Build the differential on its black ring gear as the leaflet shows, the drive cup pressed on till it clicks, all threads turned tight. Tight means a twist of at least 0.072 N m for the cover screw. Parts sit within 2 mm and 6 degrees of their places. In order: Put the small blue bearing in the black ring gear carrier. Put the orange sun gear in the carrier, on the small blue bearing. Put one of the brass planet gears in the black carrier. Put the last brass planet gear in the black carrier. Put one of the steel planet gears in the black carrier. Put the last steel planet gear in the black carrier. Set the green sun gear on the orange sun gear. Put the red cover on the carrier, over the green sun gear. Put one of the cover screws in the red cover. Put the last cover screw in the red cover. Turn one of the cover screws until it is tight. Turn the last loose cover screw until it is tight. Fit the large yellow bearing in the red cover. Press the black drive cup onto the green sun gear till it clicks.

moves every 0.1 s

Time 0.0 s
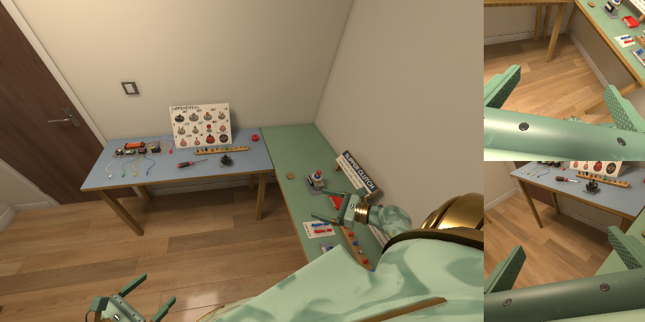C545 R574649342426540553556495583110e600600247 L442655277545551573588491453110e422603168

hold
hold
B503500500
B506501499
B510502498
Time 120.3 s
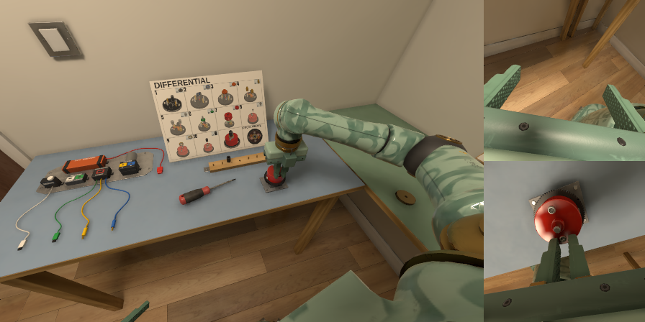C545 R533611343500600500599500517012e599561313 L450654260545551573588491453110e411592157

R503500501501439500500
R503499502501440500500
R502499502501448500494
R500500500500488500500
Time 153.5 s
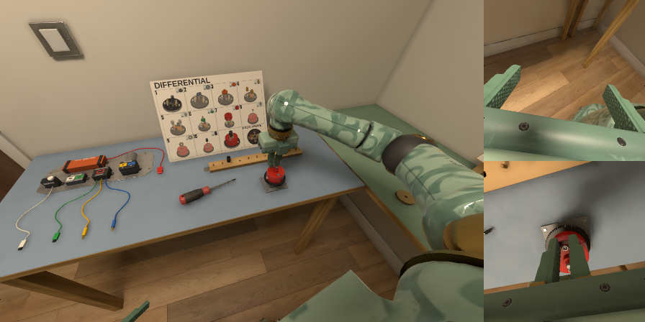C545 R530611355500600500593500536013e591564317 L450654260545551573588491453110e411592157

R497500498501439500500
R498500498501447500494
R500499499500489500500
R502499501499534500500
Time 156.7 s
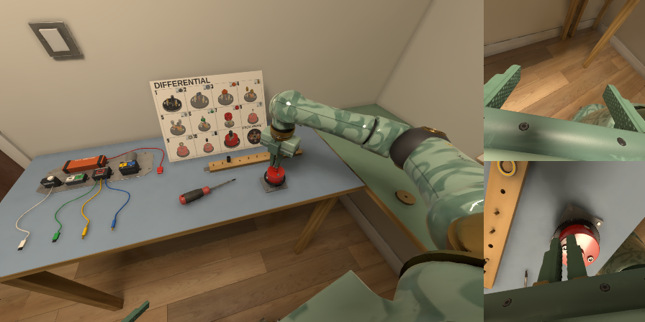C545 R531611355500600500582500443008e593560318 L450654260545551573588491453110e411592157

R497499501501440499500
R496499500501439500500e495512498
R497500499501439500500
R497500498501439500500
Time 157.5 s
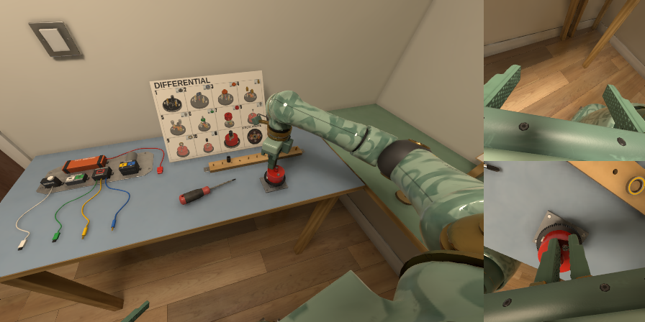C545 R529611355500600500556500583013e590566317 L450654260545551573588491453110e411592157

R503500502499556500500
R503499502499561500500
R503499500500561500500
R503499500500561500500
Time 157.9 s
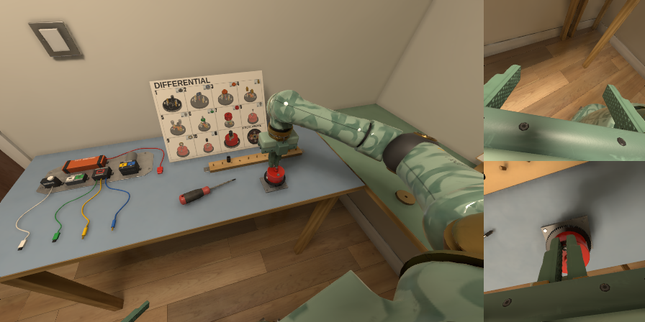C545 R530611355500600500599500512008e591562318 L450654260545551573588491453110e411592157

R503499499499560500500
R503499499499552500505e503496499
R501499499500511500500
R498500500501467500500
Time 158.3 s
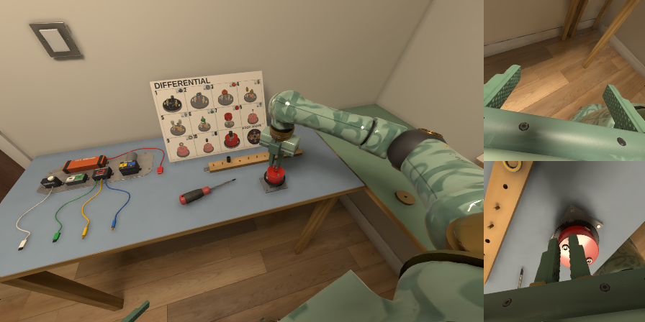C545 R531611355500600500589500454013e592561318 L450655260545551573588491453110e411592158

R497500500501444500500
R497500500500440500500
R497500499500439500500
R497500498501439500500
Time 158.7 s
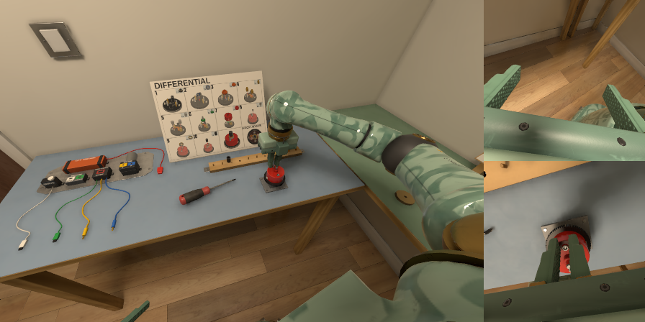C545 R530612355500600500593500536013e591564317 L450655260545551573588491453110e411592158

R498499498501439500500
R499499498501448500493
R499500499500489500500
R501500501500533500500
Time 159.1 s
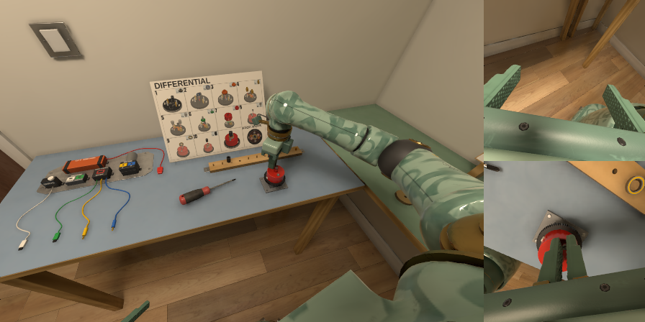C545 R529611355500600500557500582008e590566317 L450655260545551573588491453110e411592158

R502500502499556500500e503495502
R503500502499561500500
R503500501500561500500
R504500500500561500500
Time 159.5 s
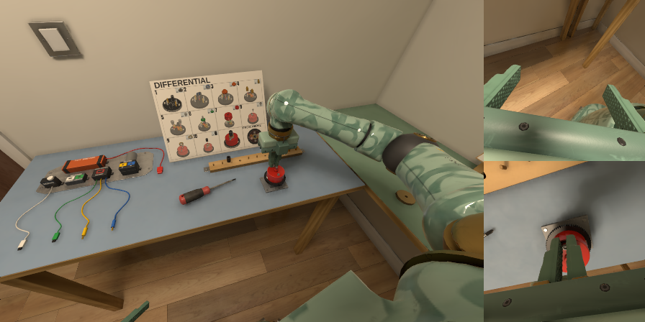C545 R530611355500600500599500512007e591563318 L450654260545551573588491453110e411592157

R504500499500561500500
R503500499499552500505
R501500500500511500500
R499500501500467500500
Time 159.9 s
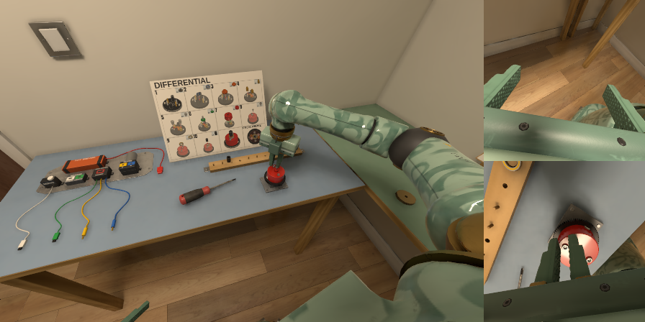C545 R531611355500600500588500453012e593560318 L450654260545551573588491453110e411592157

R497500500500444500500
R496500500501439500500
R497499499501439500500
R497499498501439500500
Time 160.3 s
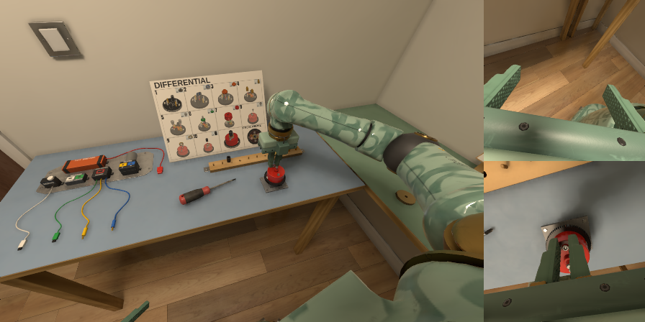C545 R530611355500600500593500536012e591563318 L450654260545551573588491453110e411592157

R497500497501439500500e495512497
R498500498501447500494
R500500500500489500500
R502500501499534500500
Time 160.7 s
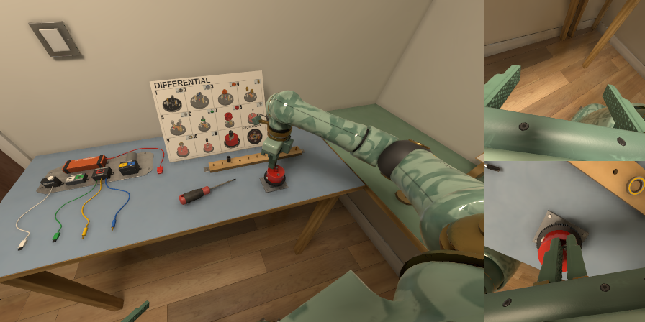C545 R529611355500600500556500583008e590566317 L450654260545551573588491453110e411592157

R503500502499556500500
R503500501500561500497
R503500501500561500500
R503500500499561500500
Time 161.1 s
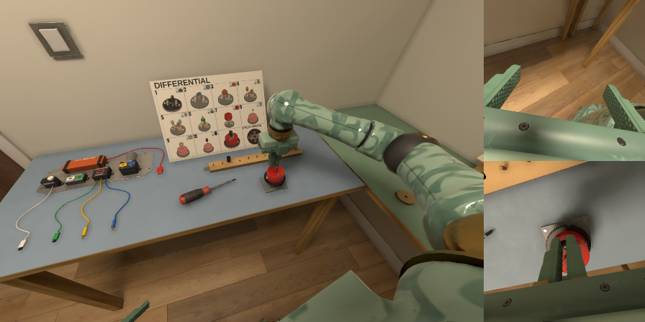C545 R530611355500600501599500512007e591562318 L450654260545551573588491453110e411592157

R503500499499561500500
R499500500500484500504
R498500500501459500500
hold
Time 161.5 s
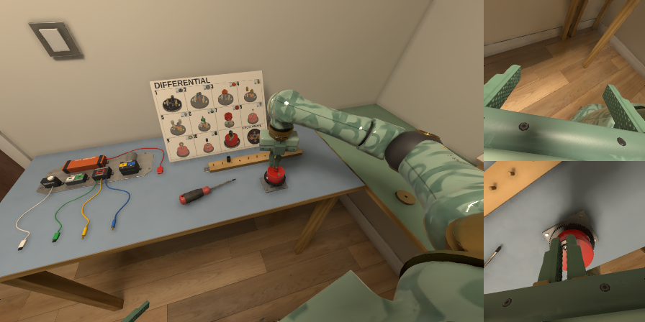C545 R530611355500600500600500496007e592562318 L450654260545551573588491453110e411592157

hold
hold
R499500500500481500510
R498501500500461499506
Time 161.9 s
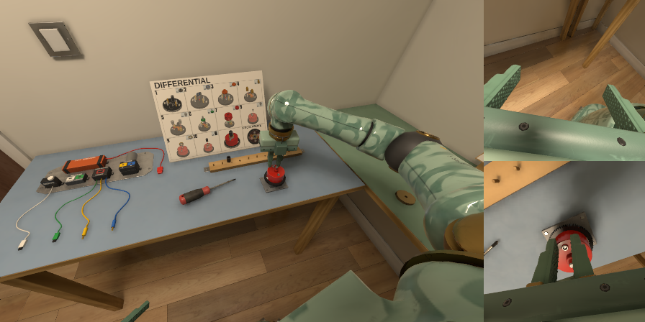C545 R530611355500600500599500513018e592562318 L450654260545551573588491453110e411592157

R498500499500453499500
R498500498500453500500
R498500498500453500500
R498500498501455500500
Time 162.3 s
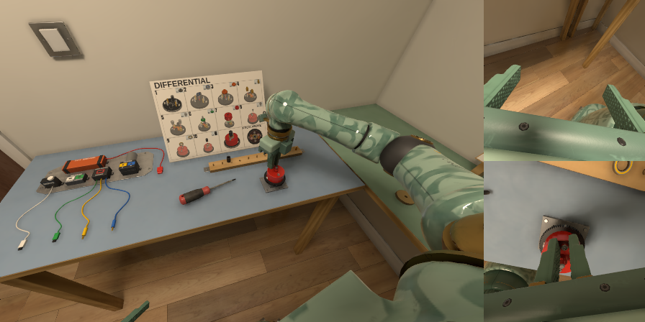C545 R529611355501600500568500573014e590565317 L450654260545551573588491453110e411592157

R499500499500471500500
R500500499
hold
hold
hold
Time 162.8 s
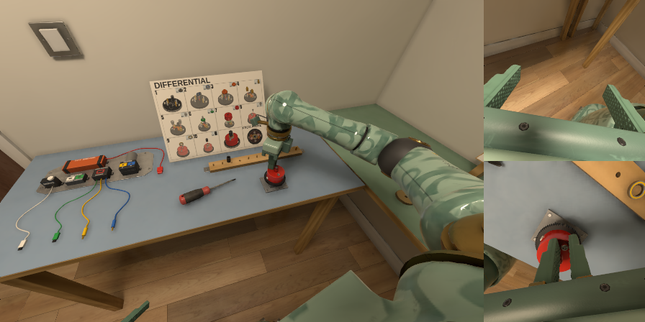C545 R529611355501600500547500588014e590566317 L450654260545551573588491453110e411592157

hold
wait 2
R500500499500497501486
hold
R500499500500508500500
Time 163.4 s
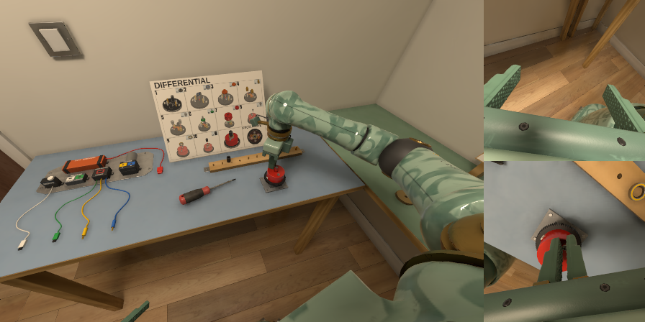C545 R529611355500600500545500589008e590566317 L450654260545551573588491453110e411592157

R501499501500521500500
R501499501500529500500
R501499501500532500500
R501499501500534500500
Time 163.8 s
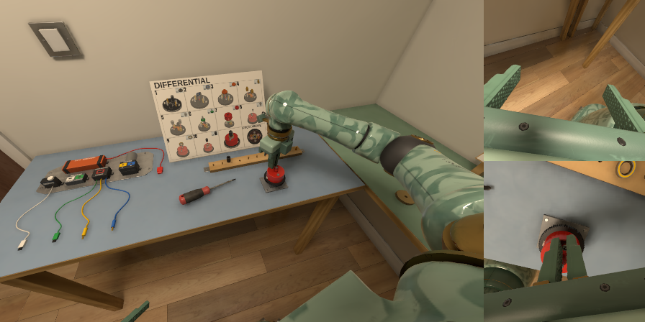C545 R529611355500600500570500571008e590564317 L450654260545551573588491453110e411592157

R501499501500534500500
R502499501500533500500
R502499500500530500500
R501499500500519500500
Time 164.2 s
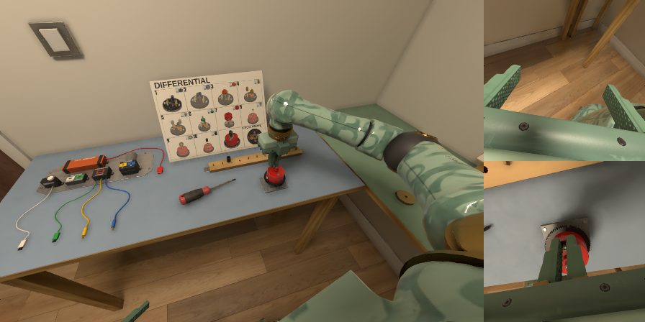C545 R530611355500600500597500525008e591562318 L450654260545551573588491453110e411592157

R500499500500508500500
hold
hold
hold
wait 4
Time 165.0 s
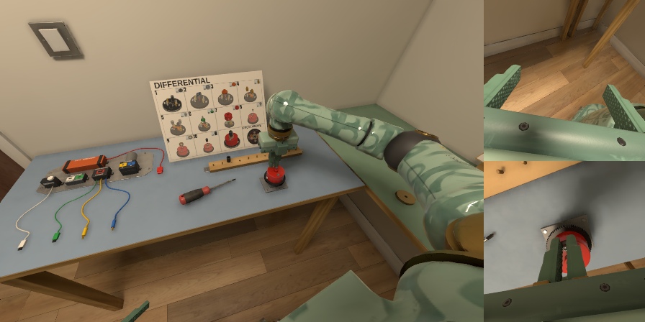C545 R530611355501600500598499518008e591562318 L450654260545551573588491453110e411592157

R500498500500515501500
R501498500500528501500e501499500
R501499500500522500500
R500499499500509500500
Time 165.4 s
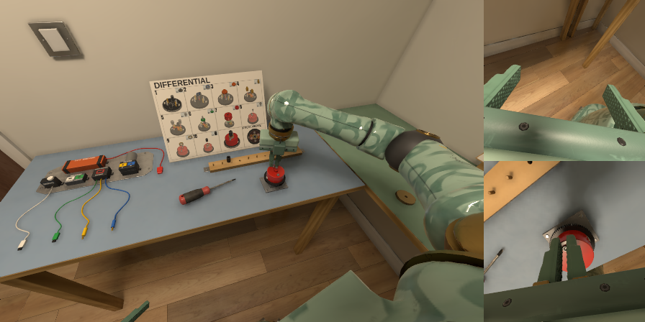C545 R530611356500600500600500492008e592561318 L450654260545551573588491453110e411592157

hold
hold
R501499499499516500500
R501499499499529500500
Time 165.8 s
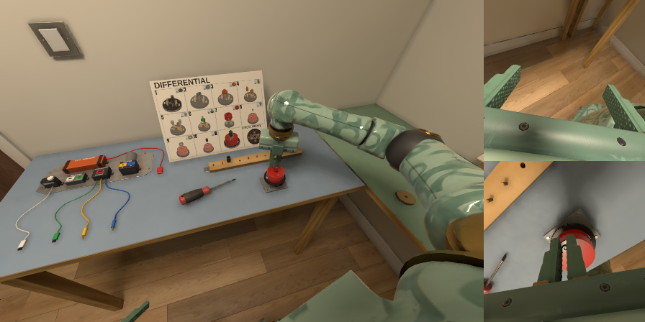C545 R530611355501600500598500482008e592561318 L450654260545551573588491453110e411592157

R501499499500522500500
hold
R500499500
hold
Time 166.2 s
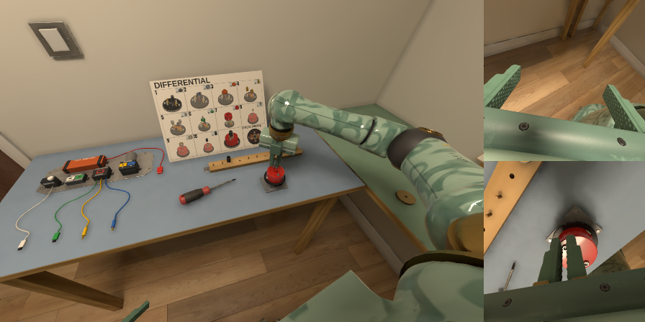C545 R531611355501600500593499464008e592560318 L450654260545551573588491453110e411592157

R500499500500497501510
R499499500500480500506
R498499500500460500500
R497500500500451500500
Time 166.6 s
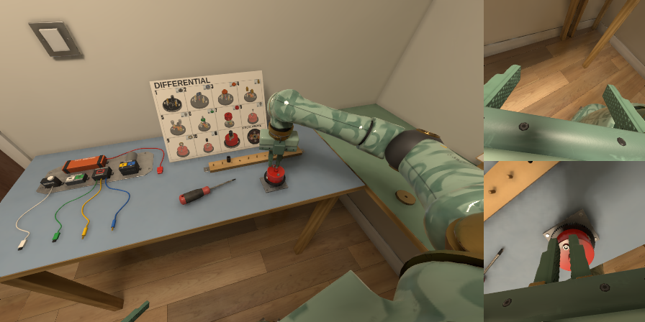C545 R530611356500600500600500501014e592561318 L450654260545551573588491453110e411592157

R498500499501449500500
R498500499501449500500
R497499498501449500500
R498500498500449500500
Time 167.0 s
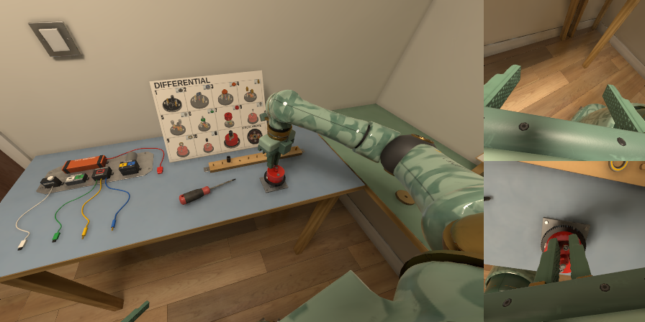C545 R529611355500600500572500569014e590564318 L450654260545551573588491453110e411592157

R499500498501453500500
R499500498501470500500
hold
R500499500
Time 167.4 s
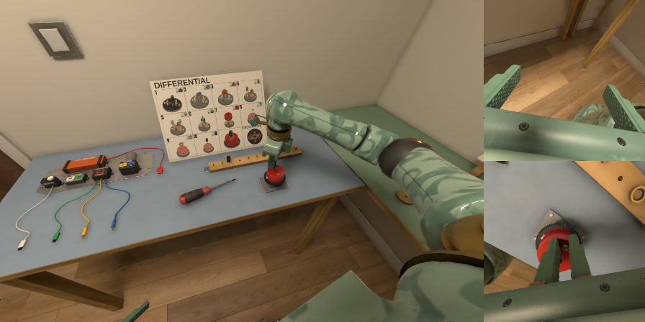C545 R528611355500600501543500590014e590566317 L450654260545551573588491453110e411592157

hold
R501499500500500500486
R501499500500502500500
R500499500500506500500
R501499501499515500500
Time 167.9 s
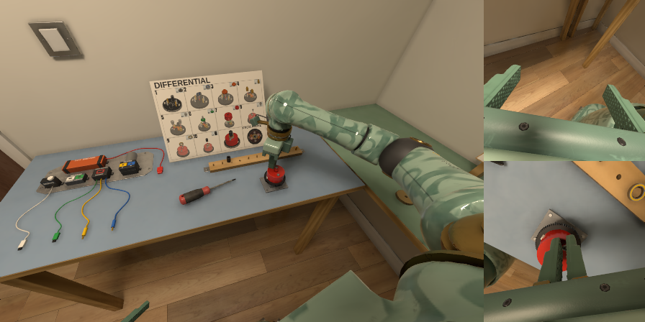C545 R529611355500600500546500589007e590565317 L450654260545551573588491453110e411592157

R501499501499524500500
R501499501500530500500
R501499501500532500500e501498500
R502499501500533500500
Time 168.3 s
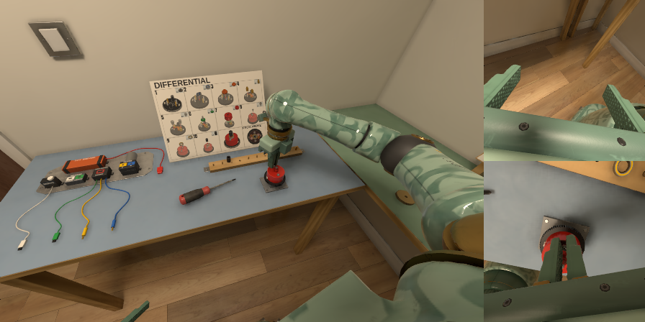C545 R529611355500600500577500564007e590564317 L450654260545551573588491453110e411592157

R502499501500533500500
R502499500500533500500
R502499500500531500500
R501499500500520500500
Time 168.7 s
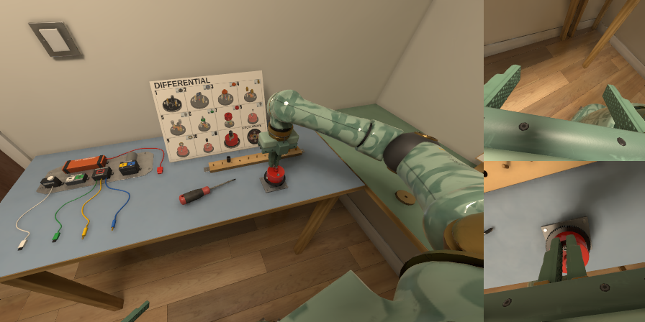C545 R530611356500600500598500521007e591562318 L450654260545551573588491453110e411592157

hold
hold
hold
R501499500500515500500
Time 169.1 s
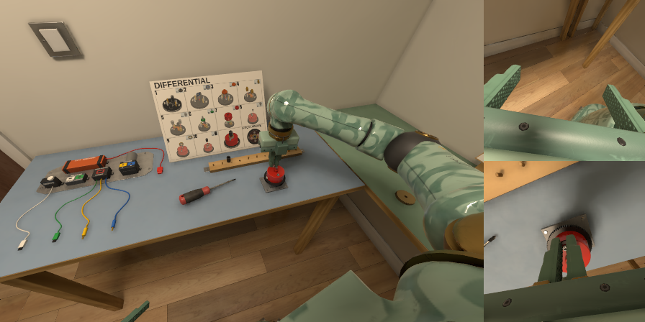C545 R530611356500600500599500515007e591562318 L450654260545551573588491453110e411592157

R501499500500528500500
R501499499499522500500
R500499499499509500500
hold
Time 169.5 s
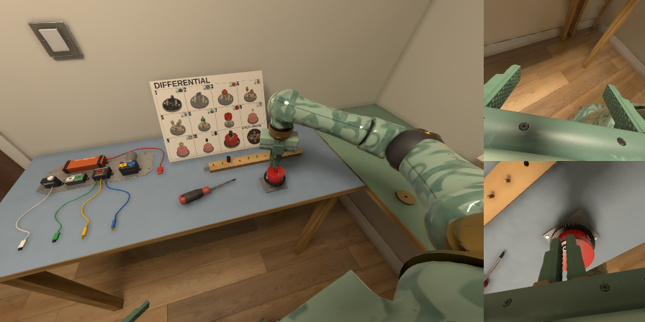C545 R530611356500600500599500487007e592561318 L450654260545551573588491453110e411592157

hold
R500499499500500500510
R500499499500500500507
hold
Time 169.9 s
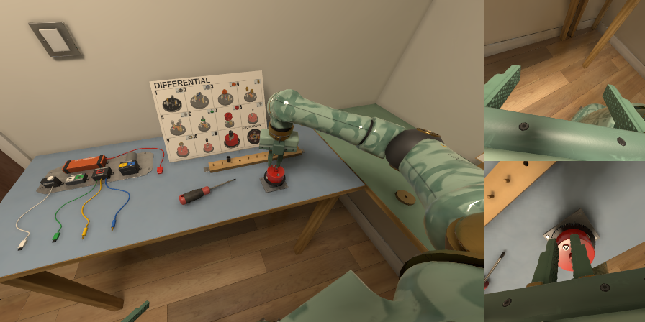C545 R530611356500600500599499487014e592561318 L450654260545551573588491453110e411592157

hold
hold
R500500500
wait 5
R501500500
hold
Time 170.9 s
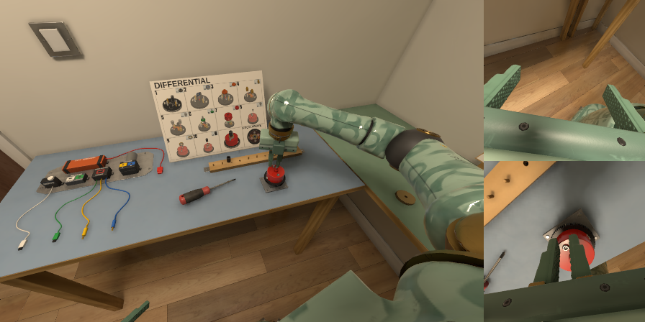C545 R530611356500600500599499487014e592561318 L450654260545551573588491453110e411592157

hold
hold
R500495499
R500491501
R502489512500501500500
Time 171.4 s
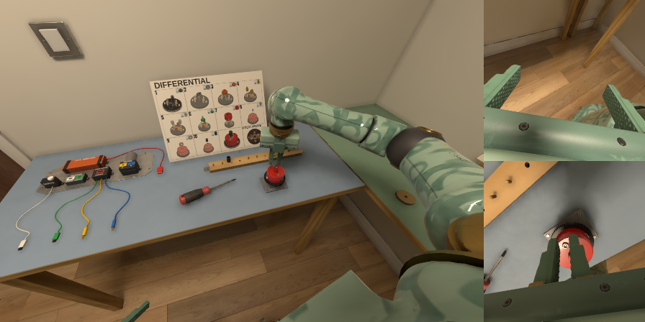C545 R531609356500600500599499487014e592560318 L450654260545551573588491453110e411592157

R503492524500502500518
R505498537500504500500
R507505544501505500500
R507510545501506501500
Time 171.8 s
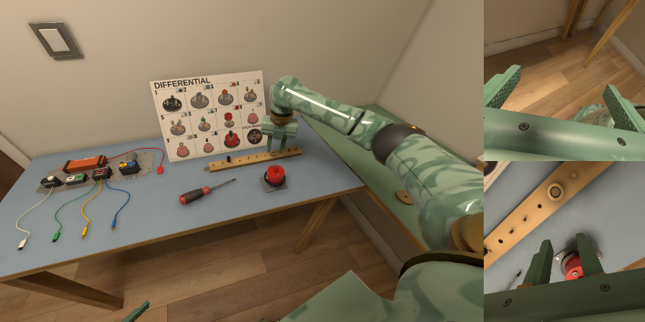C545 R533609370500600499598500482032e585560321 L450654260545551573588491453110e411592157

R506512541501506500500
R505512530501505500500
R503510519501503500500
R502506509
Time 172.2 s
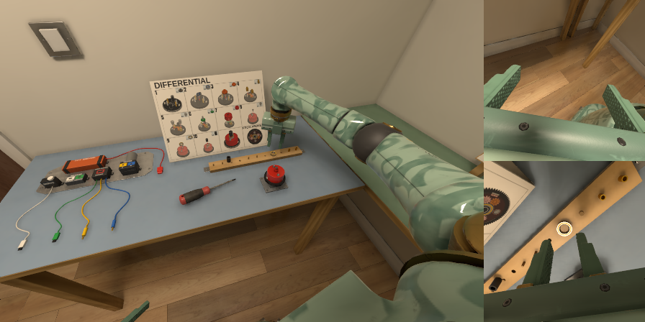C545 R535614384500600499597500475032e576561324 L450654260545551573588491453110e411592157

hold
hold
hold
R500507499
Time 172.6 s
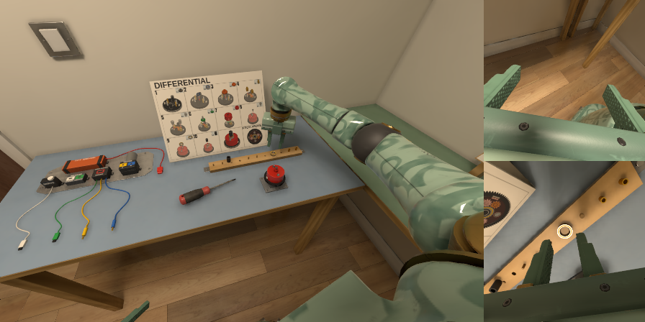C545 R535614384500600500597500475032e576561324 L450654260545551573588491453110e411592157

R501515499
R501519499
R501518500
R501514500
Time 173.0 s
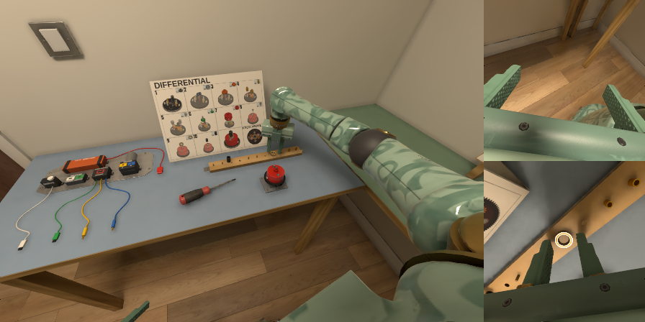C545 R535622384500600500597500475032e575564323 L450654260545551573588491453110e411592157

R500510500
R500506499
R500503499
hold
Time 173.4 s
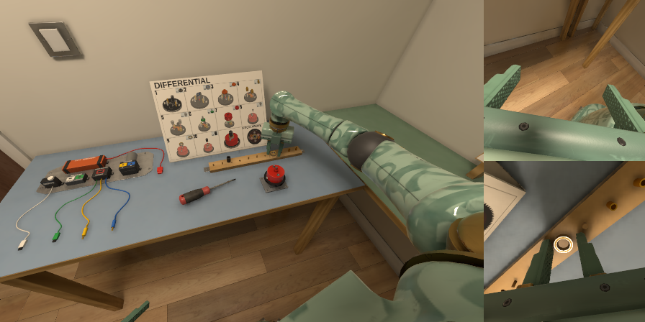C545 R535624384500600500597500475032e574566323 L450654260545551573588491453110e411592157

hold
R500499500500500500468
hold
hold
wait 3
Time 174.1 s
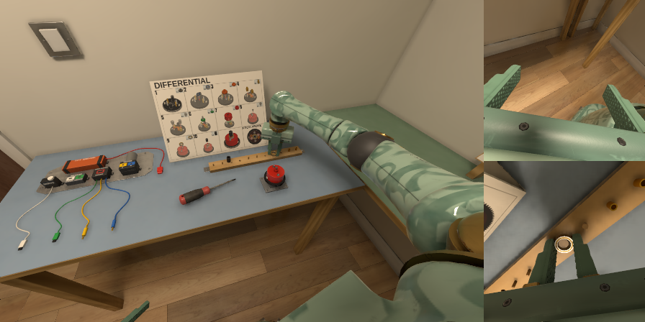C545 R535624384500600500597500475023e574566323 L450654260545551573588491453110e411592157

R500494500
R500487499
R499476492500499500500
R498469484500497500500
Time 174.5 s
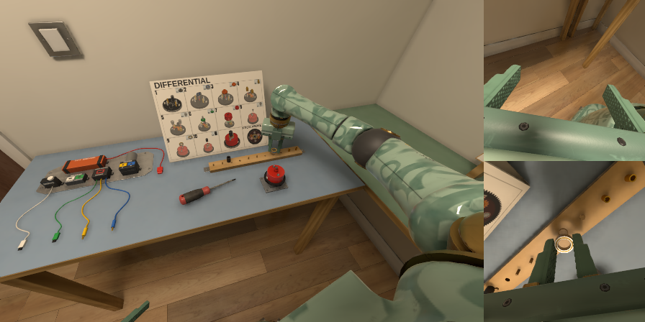C545 R535619382500600500597500475023e576564323 L450654260545551573588491453110e411592157

R498468473500494500500
R497470463499492500500
R496475456499491500500
R495480453499490500500
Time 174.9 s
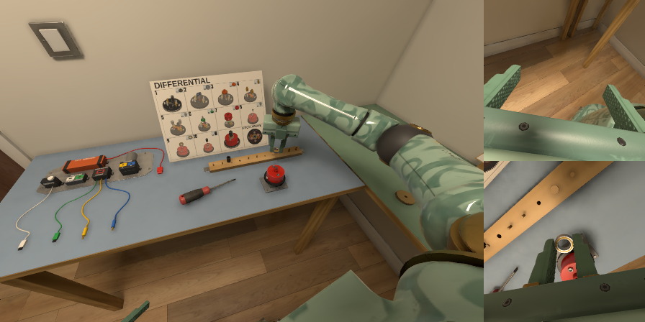C545 R533607369500600501599500486023e587560321 L450654260545551573588491453110e411592157

R495487453499490500500
R496493456499491500500
R497501467498493500500
R498507480498495500500
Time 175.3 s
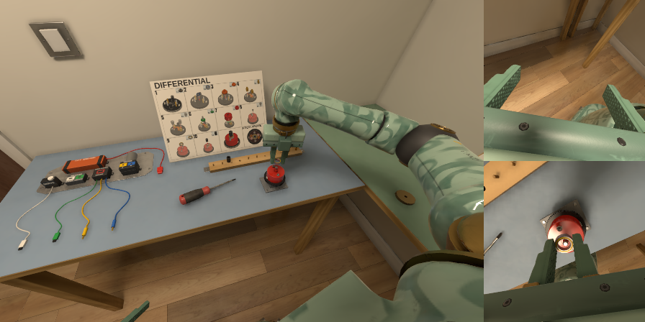C545 R532603352500600501600500498023e595557318 L450654260545551573588491453110e411592158

R499506490
R500502496500499500500
hold
hold
R500500500
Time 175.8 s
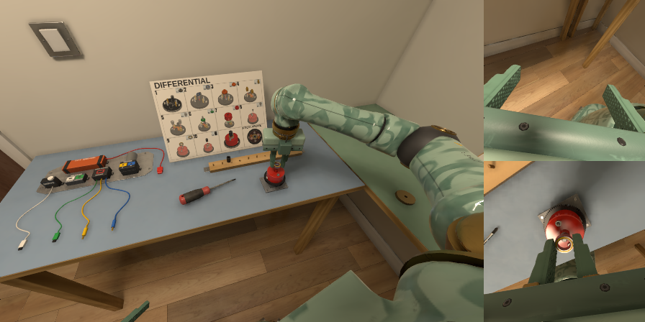C545 R531605349500600500600500501023e596558317 L450654260545551573588491453110e411592157

R501502500
R501504499
R501505500
R500505500
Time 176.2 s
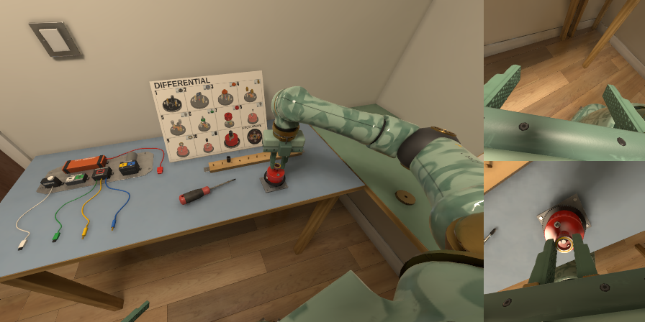C545 R532607349500600500600500501023e596559316 L450654260545551573588491453110e411592157

R500505500
R500506499
R500505500
hold
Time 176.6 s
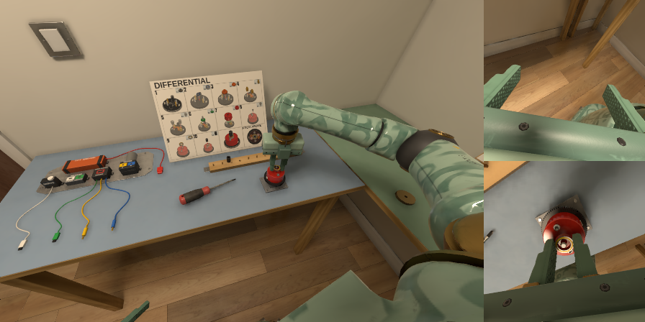C545 R532609349500600500600500500023e596560316 L450654260545551573588491453110e411592157

R500500500
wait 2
R501503499
R501506499
R500507500
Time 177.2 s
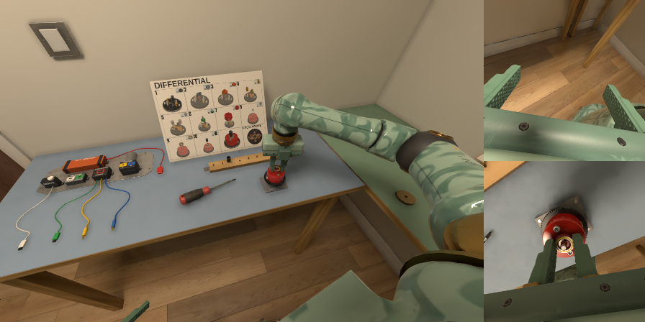C545 R532610349500600500600500501023e596561316 L450654260545551573588491453110e411592157

R500507500
R500506499
R500508499
hold
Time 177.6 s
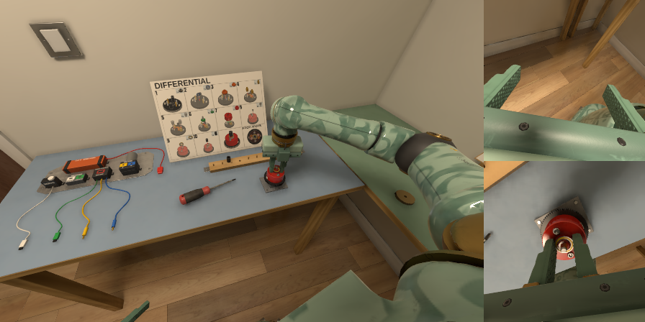C545 R532611350500600501600500501023e596561316 L450654260545551573588491453110e411592158

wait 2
R500505499
R500501499
R500500499
R500500499500500500510
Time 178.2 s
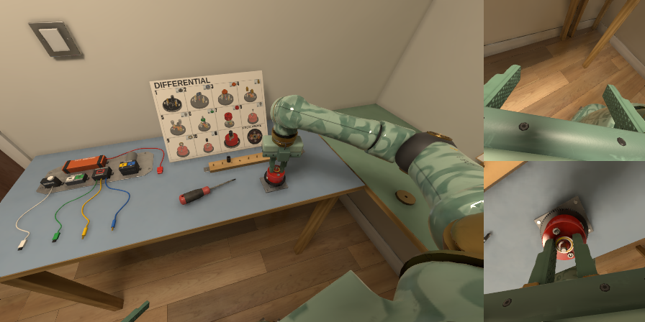C545 R532611349500600500600500501023e596561316 L450654260545551573588491453110e411592157

R500500499500500500508
hold
hold
R500499500
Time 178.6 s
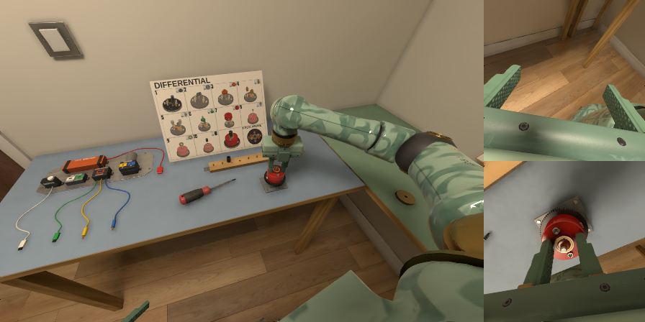C545 R532611349500600500600500501031e596561316 L450654260545551573588491453110e411592157

R500493500
R500486500
R497477501500501500500
R492470504500502500500
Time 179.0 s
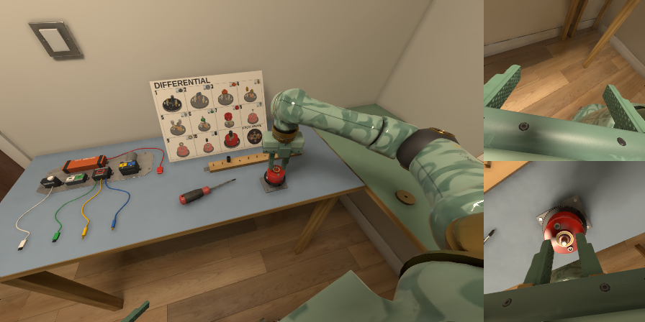C545 R531606349500600500600500500031e595558317 L450654260545551573588491453110e411592157

R482468511500503500500
R471471517500504500494
R462479521500506500500
R458488523500507500500
